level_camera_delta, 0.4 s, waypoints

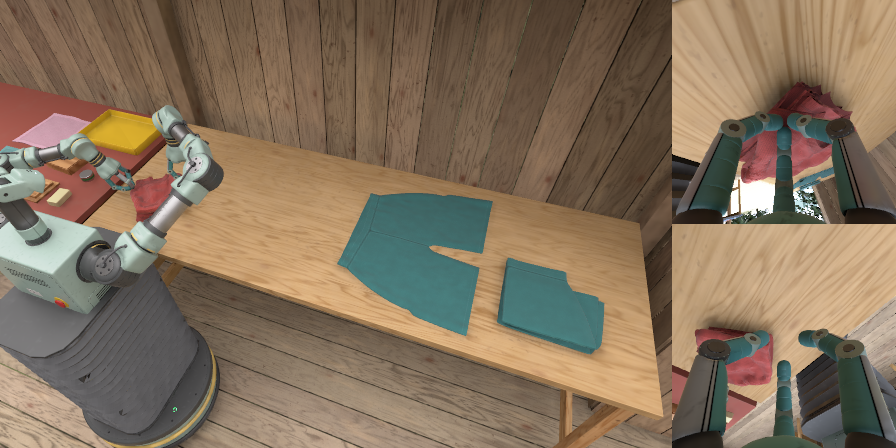R -569 1008 1176, 0 100 -1, -20 -1 -98, 40, tips 0 -28 147, 24 14 147, -24 14 147. L -884 1161 1295, 43 90 3, 8 -7 99, 6, tips 0 13 144, 9 -5 143, -9 -5 143. Base. Camera 1226, -2 74 67, 100 3 0

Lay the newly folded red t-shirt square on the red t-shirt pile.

R500500500500500500501t500500500i500500500m500500500 L489492498511507487528t500512503i512492504m488492504 B500501500
